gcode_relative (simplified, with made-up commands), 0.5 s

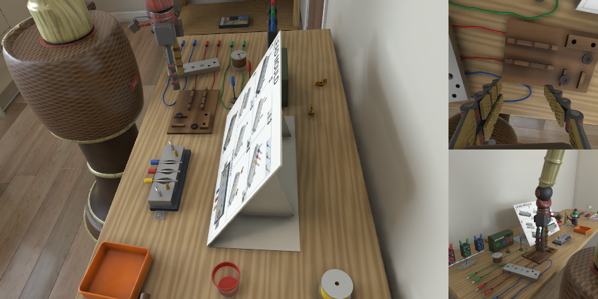R 403 -90 93, -1 -2 -100, 30 -95 1, 68. Camera 788 -915 672, -22 67 -71, 97 21 -10

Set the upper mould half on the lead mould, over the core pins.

G91 G1 X-4.8 Y123.4 Z-6.8 A0.0 B0.0 C3.9 S68.2
